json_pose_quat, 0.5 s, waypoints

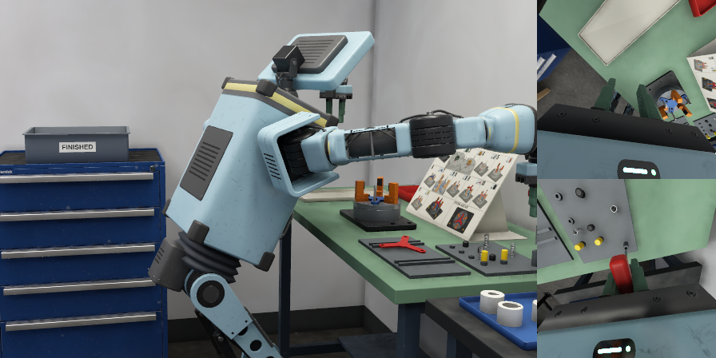R 560 -536 147, 1 0 -100, 99 -16 1, 17. L 455 359 306, 0 0 -100, 49 -87 0, 38. Base. Camera -628 -1768 487, 36 92 -17, 93 -36 1
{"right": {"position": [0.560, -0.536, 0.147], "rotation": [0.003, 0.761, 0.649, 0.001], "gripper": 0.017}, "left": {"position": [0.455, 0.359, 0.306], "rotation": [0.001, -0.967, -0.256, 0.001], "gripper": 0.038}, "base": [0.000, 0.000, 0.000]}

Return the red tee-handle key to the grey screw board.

{"right": {"position": [0.561, -0.536, 0.133], "rotation": [0.003, 0.757, 0.654, 0.002], "gripper": 0.008}, "left": {"position": [0.456, 0.359, 0.306], "rotation": [-0.002, -0.967, -0.253, 0.001]}}
